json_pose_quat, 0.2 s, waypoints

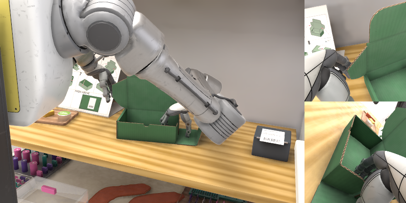R 632 -333 19, 15 0 -99, 20 98 3, 69, tips 11 7 134, 25 92 135, 7 93 135, -11 95 131. L 630 -73 146, -7 -38 -92, -99 -5 9, 77, tips 11 -5 134, 24 -100 135, 7 -97 135, -11 -97 132. Base. Camera -566 -444 540, 93 16 -31, 18 -98 3
{"right": {"position": [0.632, -0.333, 0.019], "rotation": [0.073, 0.100, 0.992, 0.006], "gripper": 0.069, "thumb": [0.011, 0.007, 0.134], "index": [0.025, 0.092, 0.135], "middle": [0.007, 0.093, 0.135], "ring": [-0.011, 0.095, 0.131]}, "left": {"position": [0.630, -0.073, 0.146], "rotation": [0.167, 0.716, -0.669, 0.109], "gripper": 0.077, "thumb": [0.011, -0.005, 0.134], "index": [0.024, -0.100, 0.135], "middle": [0.007, -0.097, 0.135], "ring": [-0.011, -0.097, 0.132]}, "base": [0.000, 0.000, 0.000]}

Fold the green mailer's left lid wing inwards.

{"right": {"position": [0.631, -0.334, 0.008], "rotation": [0.071, 0.101, 0.992, 0.002], "gripper": 0.068, "thumb": [0.012, 0.009, 0.134], "index": [0.025, 0.093, 0.136], "middle": [0.007, 0.094, 0.135]}, "left": {"position": [0.612, -0.101, 0.142], "rotation": [0.149, 0.711, -0.676, 0.122], "gripper": 0.075, "thumb": [0.012, -0.005, 0.134], "index": [0.025, -0.096, 0.135], "middle": [0.007, -0.095, 0.135]}}
